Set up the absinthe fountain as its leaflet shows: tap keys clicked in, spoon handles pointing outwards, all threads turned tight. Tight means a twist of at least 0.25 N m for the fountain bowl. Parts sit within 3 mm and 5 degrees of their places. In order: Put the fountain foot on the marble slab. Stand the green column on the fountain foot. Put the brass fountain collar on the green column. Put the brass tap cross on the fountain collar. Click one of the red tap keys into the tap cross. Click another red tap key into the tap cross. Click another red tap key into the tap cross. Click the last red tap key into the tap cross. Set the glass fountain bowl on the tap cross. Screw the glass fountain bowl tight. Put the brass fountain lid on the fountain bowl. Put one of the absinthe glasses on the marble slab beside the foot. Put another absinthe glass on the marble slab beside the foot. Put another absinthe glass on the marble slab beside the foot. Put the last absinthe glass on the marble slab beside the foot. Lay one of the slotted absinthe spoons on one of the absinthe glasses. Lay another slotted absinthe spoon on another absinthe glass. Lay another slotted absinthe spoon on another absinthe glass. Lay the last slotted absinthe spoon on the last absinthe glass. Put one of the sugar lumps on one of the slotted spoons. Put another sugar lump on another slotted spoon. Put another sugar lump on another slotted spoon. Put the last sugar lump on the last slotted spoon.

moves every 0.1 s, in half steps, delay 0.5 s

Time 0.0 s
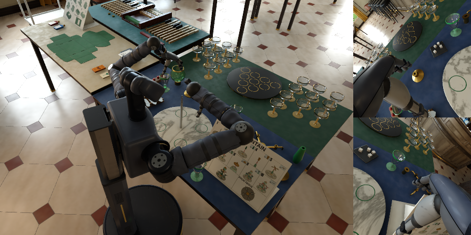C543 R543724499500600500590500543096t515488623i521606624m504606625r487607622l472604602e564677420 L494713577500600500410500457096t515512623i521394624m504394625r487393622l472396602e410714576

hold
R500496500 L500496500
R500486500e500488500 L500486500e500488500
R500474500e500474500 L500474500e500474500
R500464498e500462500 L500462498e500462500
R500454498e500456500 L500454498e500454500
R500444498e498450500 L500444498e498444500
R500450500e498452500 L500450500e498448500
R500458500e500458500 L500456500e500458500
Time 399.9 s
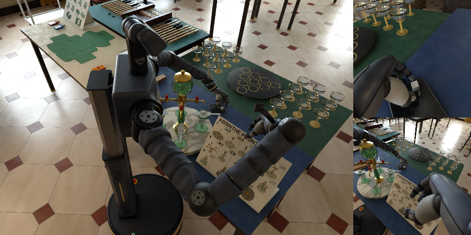C543 R566662408455587522544500590014t515526624i515568625m506543574r491541566l478539559e521665344 L580786580506586450401500487010t515471624i515434625m506456574r490460566l478461560e489701591

Lt501496498i501505498m500500499r500500499l501500499
L500498500t501491497i502509497m500500497r500500497l501500497
L500492500t501489497i502510497
L500482500i501509497m500500497r500500497l501500497
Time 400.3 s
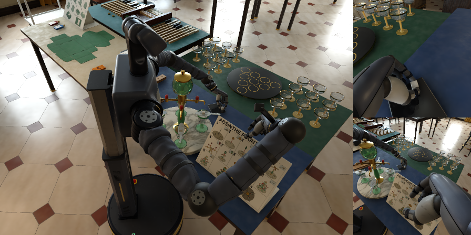C543 R566662408455587522544500590014t515526624i515568625m506543574r491541566l478539559e521665344 L580786579506586450401500487005t515467624i515438625m506456574r490460566l478461560e489701591

L500468500m500500497r500500497l501499497
L498460500i501510497m500500497
L498472500m500500497r500500497l500500498
L500488500m500500497r500499497l500500498
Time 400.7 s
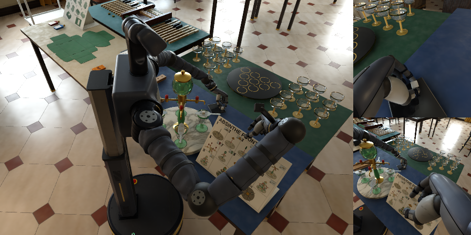C543 R566662408455587522544500590014t515526624i515568625m506543574r491541566l478539559e521665344 L580786579506586450401500487004t515467624i516440625m506456573r490460564l479461558e489701591

hold
Lm500500497r500499498l500499498
L500498498500502500500
L498480480500508500500t500490497m500500497r500499498l500499499
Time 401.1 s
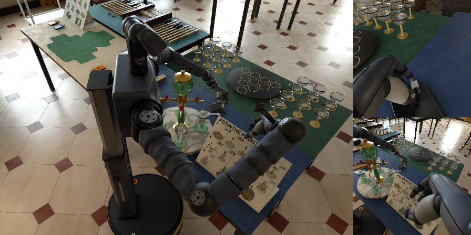C543 R566662408455587522544500590014t515526624i515568625m506543574r491541566l478539559e521665344 L580779580506586450401500487003t515466624i516440625m507456569r490460561l479460554e487696594

L496456460500516500500
L491432437500524500500e496452521
L489416421500530500500t501490497m500499499r500499499l500499499e498444520
L489408415500534500500
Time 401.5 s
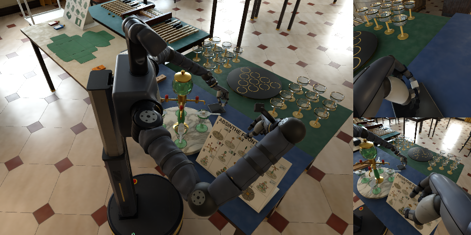C543 R566662408455587522544500590014t515526624i515568625m506543574r491541566l478539559e521665344 L580779579506586450401500487003t515466624i516440625m507456566r490459558l479460552e487695595

L489408415500534500500
L487408413500534500500
L487410417500534500500
L491424431500528500500
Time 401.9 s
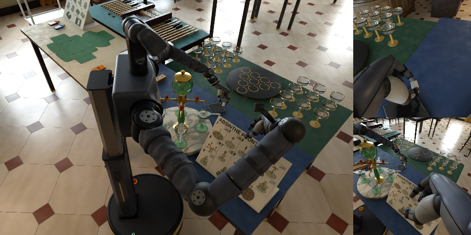C543 R566662408455587522544500590014t515526624i515568625m506543574r491541566l478539559e521665344 L578768569499586450400500501003t515466624i516440625m507456563r490458556l478459551e486689598

L494444446498522502500
L497470470498512502500
hold
hold
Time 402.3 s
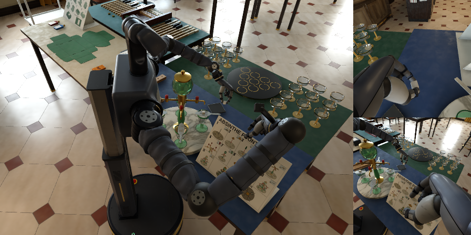C543 R566662408455587522544500590014t515526624i515568625m506543574r491541566l478539559e521664344 L575748551487587452403500526004t515466624i516440625m507455563r490457556l478458551e486680600

hold
Le506492499
Le508480501
Le512472501
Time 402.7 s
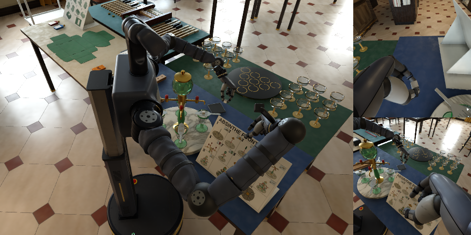C543 R566662408455587522544500590014t515526624i515568625m506543574r491541566l478539559e521664344 L574738541481587454408500538004t515466624i516440625m507455563r490457556l478458551e489677600

Le512466501
Le516466498
Le512468499
Le516468496
